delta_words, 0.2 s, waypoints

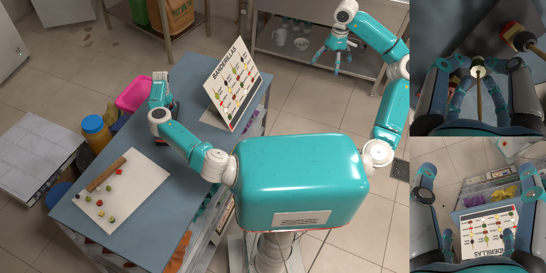R 457 878 1063, 0 100 0, -100 0 -3, 126, tips 0 -73 123, 72 0 123, 0 72 123, -72 0 123. L -253 1240 1168, 1 100 1, 10 -1 100, 29, tips 0 21 123, 21 0 124, 0 -22 124, -21 0 123. Base. Camera 1313, -4 78 62, 100 5 0

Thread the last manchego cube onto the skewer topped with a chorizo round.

L up 6 open 1t500500500i500500500m500500499r499500500 B500500500
